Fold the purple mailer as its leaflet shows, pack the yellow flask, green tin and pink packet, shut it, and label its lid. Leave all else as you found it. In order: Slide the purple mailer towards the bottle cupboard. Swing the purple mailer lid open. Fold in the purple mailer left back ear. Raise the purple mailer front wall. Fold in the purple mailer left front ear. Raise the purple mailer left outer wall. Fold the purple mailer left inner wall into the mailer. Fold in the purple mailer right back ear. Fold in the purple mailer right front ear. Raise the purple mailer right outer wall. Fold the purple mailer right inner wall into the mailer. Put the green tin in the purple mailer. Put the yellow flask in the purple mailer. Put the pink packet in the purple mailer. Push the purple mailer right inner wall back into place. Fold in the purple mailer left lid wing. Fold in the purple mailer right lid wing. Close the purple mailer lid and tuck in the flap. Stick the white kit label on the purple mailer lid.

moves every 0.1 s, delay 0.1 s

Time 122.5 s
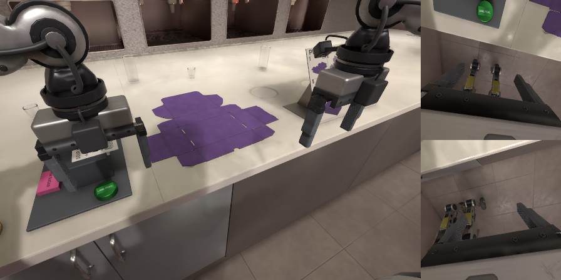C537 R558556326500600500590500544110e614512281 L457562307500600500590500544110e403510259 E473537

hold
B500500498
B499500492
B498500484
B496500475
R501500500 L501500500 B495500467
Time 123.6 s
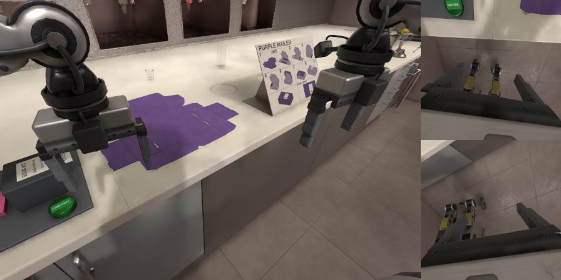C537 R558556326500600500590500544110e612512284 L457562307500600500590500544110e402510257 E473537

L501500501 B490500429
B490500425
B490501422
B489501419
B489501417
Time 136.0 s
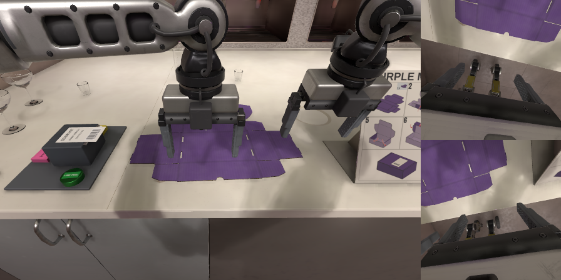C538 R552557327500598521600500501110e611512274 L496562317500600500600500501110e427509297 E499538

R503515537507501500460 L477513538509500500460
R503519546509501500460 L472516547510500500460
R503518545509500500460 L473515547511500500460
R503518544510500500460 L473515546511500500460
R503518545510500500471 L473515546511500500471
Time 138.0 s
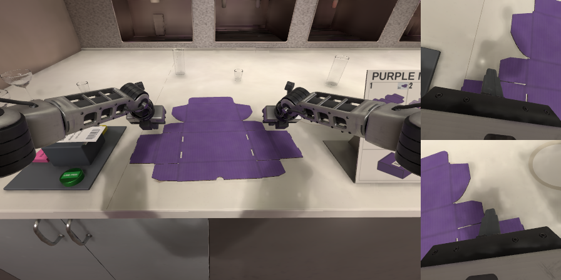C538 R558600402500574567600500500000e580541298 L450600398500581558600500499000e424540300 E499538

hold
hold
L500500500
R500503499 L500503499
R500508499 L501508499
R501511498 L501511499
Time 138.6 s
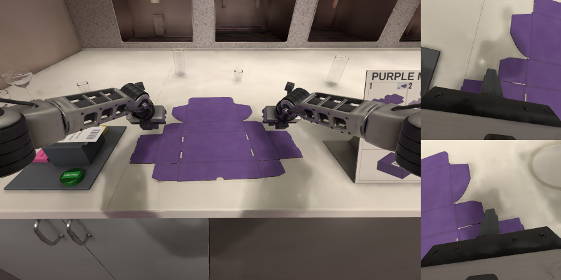C538 R558600402500574567600500500000e580541299 L451600398500581559600500500000e424540300 E499538

R501509498 L501510498
R500505494499500500500 L501507493
R499502488498500500500 L500503486499500500500
R499500480496501500500 L498500476497500500500
R498501471494500500500 L497501467494500500500e473486491
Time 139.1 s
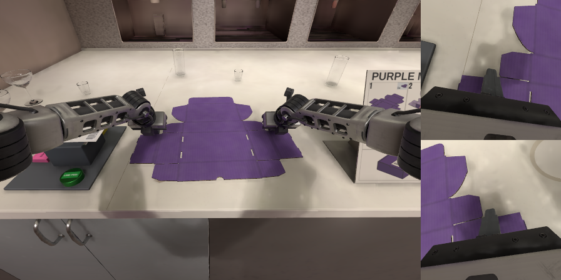C538 R558604399500575566600500500000e582542298 L451604394500581558600500500000e422541299 E499538

R496502466492500500500 L496501463492500500500
R496502464491500500500 L496502461491500500500
R496502464490500500500 L496502461491500500500
R496501465490500500500 L496501461491500500500
R495501465490500500500 L497501462491500499500
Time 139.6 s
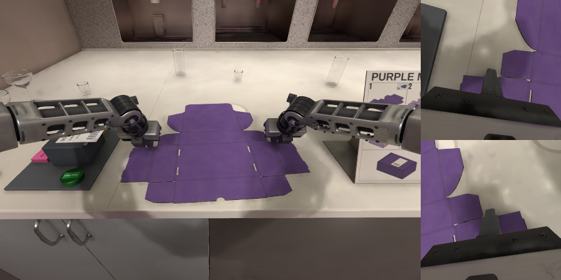C538 R557605382501583555600500499000e593537293 L449605375500588548600500500000e408535294 E499538

R495501465490500500500 L497501462492500500500
R496501465491500500500e512491492 L496501462492500500500
R496501466491500500500 L496501462492500500500
R497501470492500500500 L497501465492500500500
R498501475493500500500 L498501471493500500500
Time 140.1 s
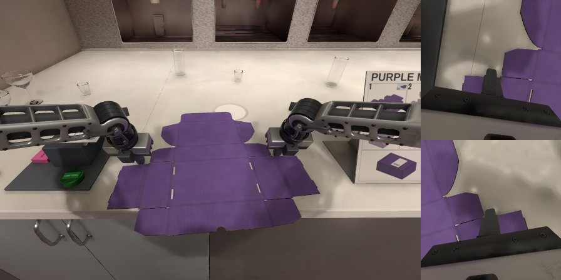C538 R554605363501591541600500499000e599534289 L447605355500594535600500500000e398532287 E499538

R498501478494500500500 L498500476494500500500
R498501478495500500500 L498500477494500500500
R494492482494498500540 L498494488495498498500
R486477488493496501540 L499482508497495495500
R474474487495492501540 L500480524500492492500
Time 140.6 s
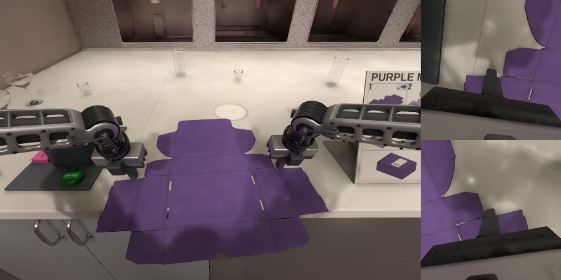C538 R552604351500595530600500500002e602532286 L445605342501597524600499501000e393531283 E499538

R462484477499487501540 L501490529503489489500
R455493470502485501540 L501499529505487488500
R454496468504484501538e490496507 L501502529506487488500
R454497468504484501500e487495509 L502501530506487488500
R454497468503485501500 L501501530506486488500
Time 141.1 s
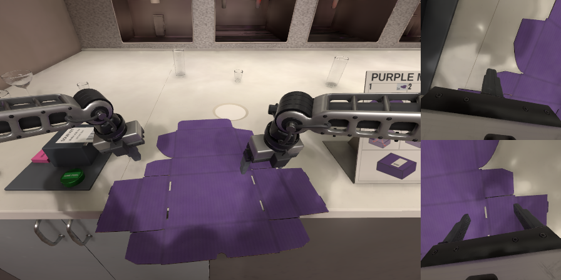C538 R533596338492596529597501523110e599528289 L446600357514594531596479520000e394533284 E499538

R454496468503485501500 L500501530506486488500
R454497468504484501500 L500502530506487487500
R459505471503486502500 L500501523505490490500
R468520476502489502500 L500500511
R479523484501493501500 L500499502501499499500
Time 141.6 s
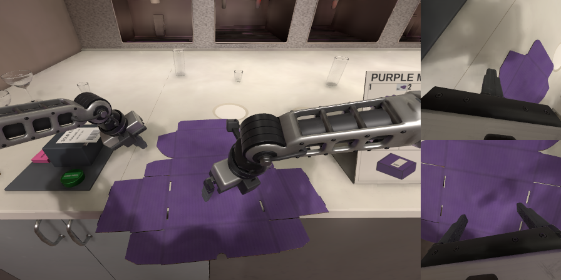C538 R508596322482593531587500549110e588528296 L446601372525586544582457538000e397538286 E499538

R491513493 L500500500
R498502499500499500500
hold
hold
R500501501
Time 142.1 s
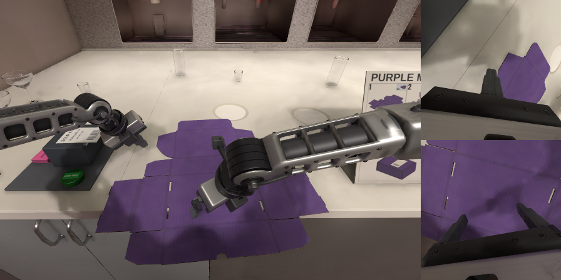C538 R503602318480593531584500554110e584532298 L446601372525586545581456539000e397538286 E499538

Re499497500 Le500495500
Re499495501 L500501500e502493502
Re498494501 Le503492502
R500501500e498494501 Le503492501
Re498493500 Le503491501
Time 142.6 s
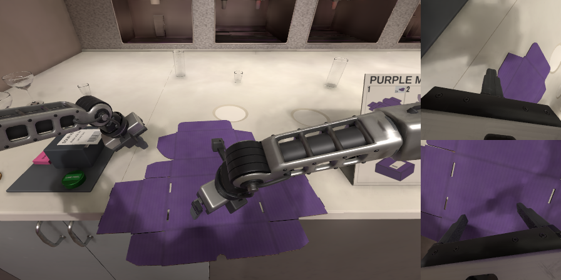C538 R503604318480593531584500555110e583533298 L446604372525586544581456538000e398539287 E499538

Re498493500 Le504490502
Re498492500 Le504490502
Re498492500 Le504490502
R500500500e498492500 Le504491502
Re498493500 L500499500e504492501
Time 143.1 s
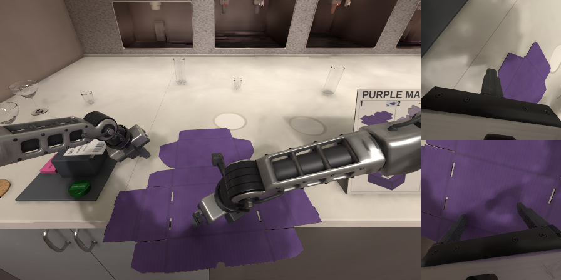C538 R503615318480593531584500554110e582539298 L446614372525586544581456538000e400543288 E499538

R500499500e498495499 Le503493501
Re499496499 Le503494501
hold
hold
hold
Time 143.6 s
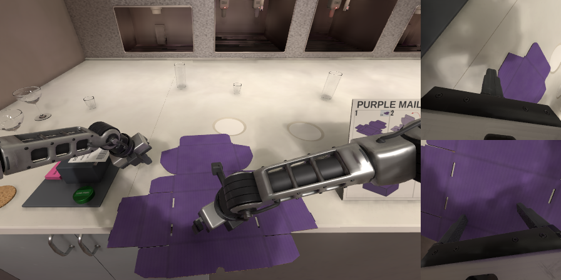C538 R503621318480593531584500555110e581543298 L446620372525586545581456538000e401547288 E499538

R500499500
hold
hold
R503506500501500500500
R506512500502501500500
R506511500507501501500
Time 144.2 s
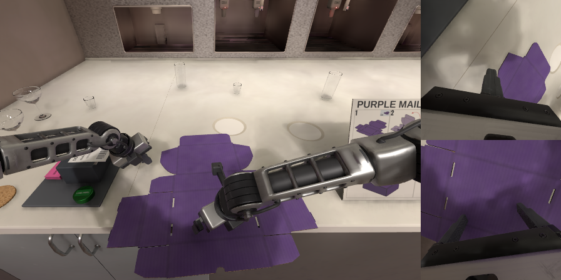C538 R504623318480593532584500554110e582545297 L446620372525586545581456538000e401547288 E499538

R502506500513500501500 L502500501
R501505500516500501500 L509502503500500496500
R501506500515500501500 L516505505501500492500
R501507501509500500500 L519506507501500491500
L521505507501500490500
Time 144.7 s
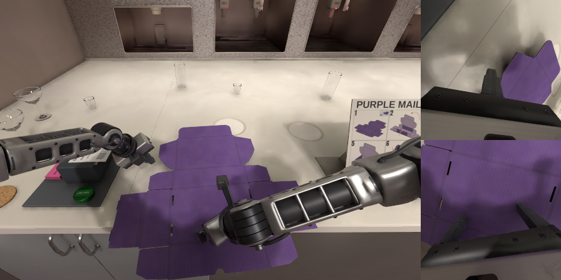C538 R504624318477583551584491553110e583550296 L450621373530584545579451538000e403549289 E499538

L525504505501501487500
L527502504501500485500
L530500504502500483500
R501508501498500498500 L531499503501500483500
R501510501493499498500 L522498501498499485500
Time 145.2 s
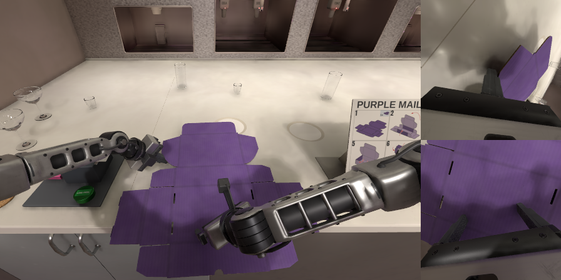C538 R505623318477581554585489552109e583551296 L462622376549573547564433537000e407557289 E499538

R501511501487499497500 L513495498495498487500
R501512500483499497500 L509494497493497488500
R501512500483498498500 L508493496492497489500
R501511499489498500500 L507493496492497489500
L505491497493497488500
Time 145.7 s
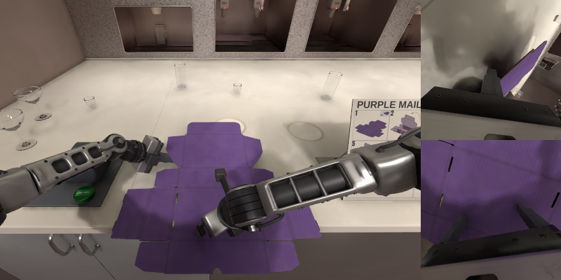C538 R505624319481591536585497553109e582546298 L468620375563564544545424546000e409563287 E499538

L506486497495497485500
L509481495497498483500
L510479493497500482500
R500511499 L510479492498502481500
L510479489499504481500
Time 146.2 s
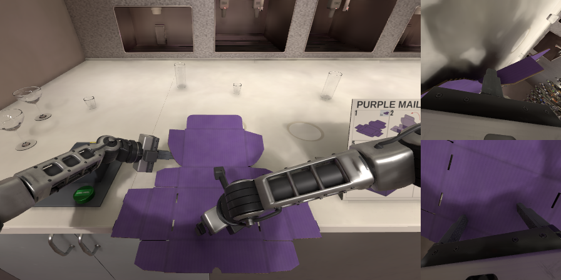C538 R505624319481592535585497553109e581545298 L471613372577549541521419555000e407567283 E499538

R500511498 L510479487499506482500
L510478482498510484500
L510477478498513487500
L510478472497514492500
L509481467497515497500
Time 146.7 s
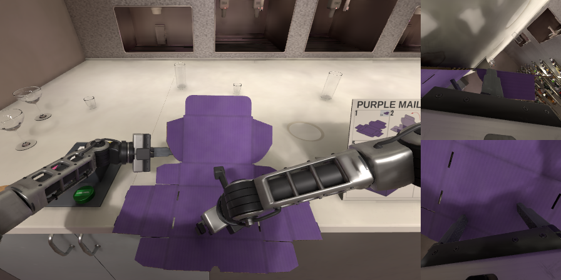C538 R505624319482592535585496553110e581545298 L474601364592524530504417556000e406571280 E499538

R499510497500498504500 L508485464499512501500
R499510496504498507500 L509488464502508505500e476490486
R499510496505498509500 L509494463504506508500e474487484
R499510496505498509500 L510498462504504510500
R499510496506499509500 L508504462502503514500
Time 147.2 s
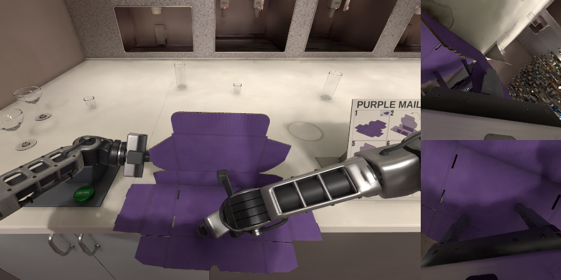C538 R505624319477587543585496553110e584547296 L477594346595529514517417554000e395566274 E499538

R499510496505499508500 L507508465500502516500
R499510496502499505500 L504517477496500517500
L502523489492499516500
L502527500490498515500
L502529505488497515500
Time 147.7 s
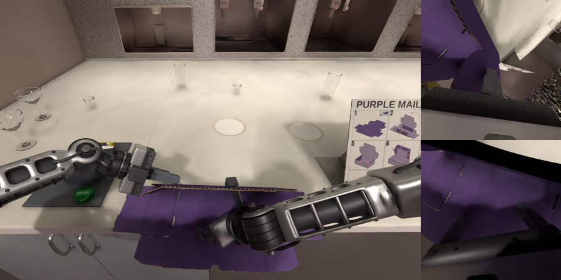C538 R505624319468579552585499553109e589552292 L479599332583554512540427556000e388557271 E499538

L501525505487496513500
L500522502485495511500
L500521500485495510500
L500522498485495509500
L500524494487495508500
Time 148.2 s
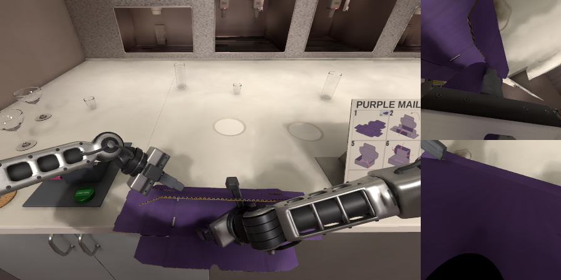C538 R505624319468579552585500553109e589552292 L480609334569572502548452574000e395555281 E499538

L501526491489496508500
L501529489490497508500
L502531488490498507500
L502529488492499506500
R499510497 L502527490
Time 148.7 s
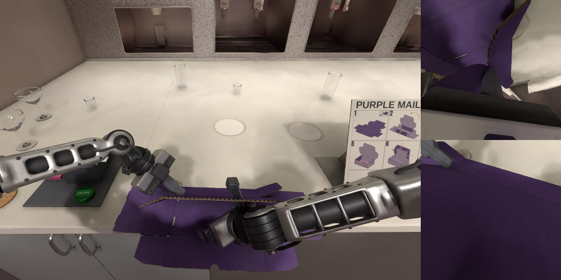C538 R505624319467579552585500553109e589553292 L480613333562578495545470584000e399554285 E499538

hold
hold
hold
hold
hold
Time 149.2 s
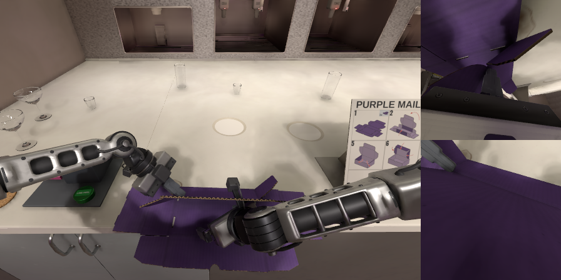C538 R505624319467578553585500553109e589553292 L480615332561579493544473586000e400554285 E499538

hold
hold
hold
hold
hold
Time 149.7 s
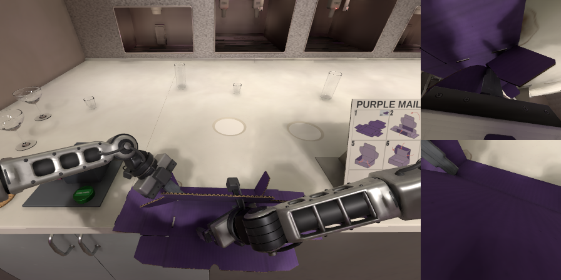C538 R505624319467578553585500553109e589553292 L481617332560580493544474586000e400555285 E499538

hold
hold
hold
hold
hold
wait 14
